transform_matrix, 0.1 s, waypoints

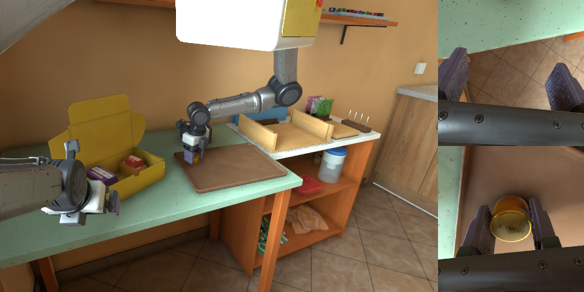R 283 -211 29, 10 -1 -99, -9 -100 0, 42. L 227 258 122, 38 -52 -76, -80 -60 0, 94. Base. Camera -209 522 485, 42 -80 -42, -87 -49 6
right matrix: 0.991 -0.090 0.101 0.283 -0.089 -0.996 -0.011 -0.211 0.101 0.002 -0.995 0.029; gripper: 0.042
left matrix: 0.455 -0.804 0.384 0.227 -0.613 -0.595 -0.519 0.258 0.646 0.001 -0.764 0.122; gripper: 0.094
base: 0.000 0.000 0.000

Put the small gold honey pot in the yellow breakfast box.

right matrix: 0.991 -0.089 0.102 0.291 -0.088 -0.996 -0.009 -0.195 0.103 0.000 -0.995 0.098; gripper: 0.034
left matrix: 0.451 -0.806 0.383 0.228 -0.616 -0.592 -0.520 0.257 0.646 -0.001 -0.763 0.123
